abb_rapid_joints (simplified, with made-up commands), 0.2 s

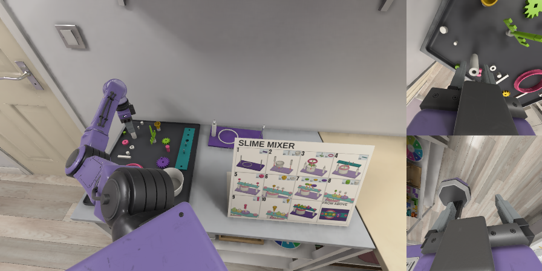R joints 170 -19 -34 129 44 -65 -31, 347 -376 265, 0 0 -100, 0 -100 0, 94. L joints 137 129 73 68 -82 -123 -22, 123 787 76, 0 0 -100, -11 -99 0, 38. Torso joints 716. Base. Head 58 46. Camera 93 69 673, 37 59 -72, 85 -53 0
T_ROB_R: MoveAbsJ [169.6,-18.8,-34.1,129.4,43.9,-64.7,-30.8], v10, fine, tool0;
T_ROB_R: g_MoveTo 94.0;
T_ROB_L: MoveAbsJ [137.4,128.7,72.9,68.5,-81.5,-122.8,-22.2], v10, fine, tool0;
T_ROB_L: g_MoveTo 37.7;
Set_torso [716.0];
Set_base [0.0,0.0,0.0];
Set_head [58.0,46.3];

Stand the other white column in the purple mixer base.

T_ROB_R: MoveAbsJ [169.6,-18.7,-34.1,129.4,43.9,-64.7,-30.8], v10, fine, tool0;
T_ROB_L: MoveAbsJ [137.7,129.1,72.3,68.5,-82.4,-121.8,-22.8], v30, fine, tool0;
Set_head [57.9,46.3];
